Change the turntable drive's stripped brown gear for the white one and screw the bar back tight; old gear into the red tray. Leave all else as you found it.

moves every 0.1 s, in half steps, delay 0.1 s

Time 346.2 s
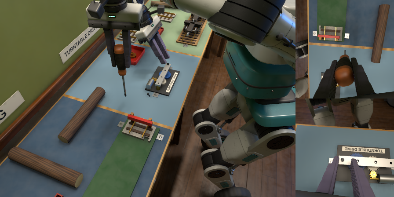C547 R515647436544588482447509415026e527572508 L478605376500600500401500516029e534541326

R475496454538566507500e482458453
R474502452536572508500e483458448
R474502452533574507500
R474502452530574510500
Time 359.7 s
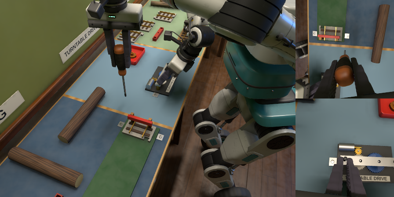C547 R509652409457587523547500589008e528544450 L478605376500600500401500516029e534541326

R500508497
R500510497498500501500
R500508500e494512502
R501506502
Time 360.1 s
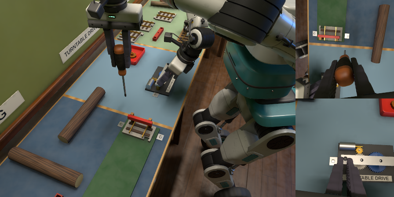C547 R509654409457587522547501589008e527546449 L478605376500600500401500516029e534541326

R500502500
hold
hold
R500500500500500500514
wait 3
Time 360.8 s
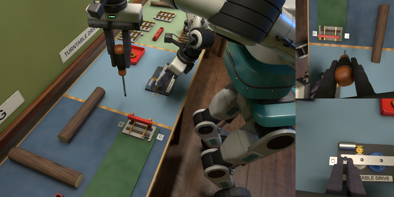C547 R509654409457587522547501589010e527546450 L478605376500600500401500516029e534541326

hold
hold
R500498500
R500484500
R501470502502498499518
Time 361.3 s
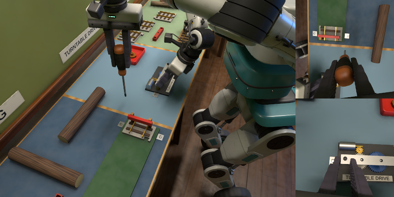C547 R509654409457587522546501589022e527545450 L478605376500600500401500516029e534541326

R502462506506484491500
R502462513511466482500
R502476519513452475500
R504492522515442471500
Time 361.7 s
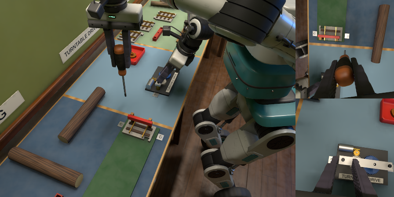C547 R509646411461590520530492595040e527542460 L478605376500600500401500516029e534541326

R507500522514436469500
R507502522513432470500e492510562
R506502521509432473500e495512559
R506500521508432474500e495518559
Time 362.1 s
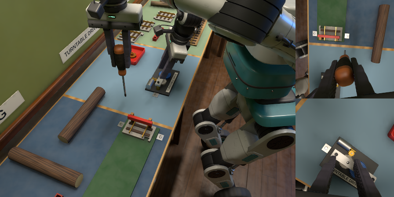C547 R511646415475596513479482596040e525545474 L478605376500600500401500516029e534541326

R506500521505432474500e495524559
R505500524502430476500e498526560
R505500524500430477500e500526560
R507500522497432480500e502528552
